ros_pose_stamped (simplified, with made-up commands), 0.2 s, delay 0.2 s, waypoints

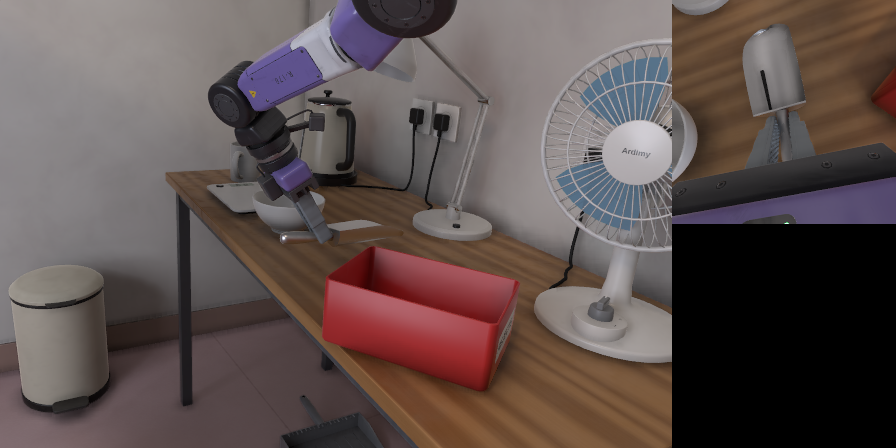R 380 501 66, 41 34 -85, 63 -78 -1, 16. Camera 595 -349 370, -21 93 -31, 97 24 7
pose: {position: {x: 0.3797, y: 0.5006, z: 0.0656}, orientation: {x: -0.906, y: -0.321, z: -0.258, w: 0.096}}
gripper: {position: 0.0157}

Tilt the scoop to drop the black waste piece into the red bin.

pose: {position: {x: 0.3941, y: 0.4423, z: 0.1056}, orientation: {x: -0.928, y: -0.245, z: -0.270, w: 0.079}}
gripper: {position: 0.0000}
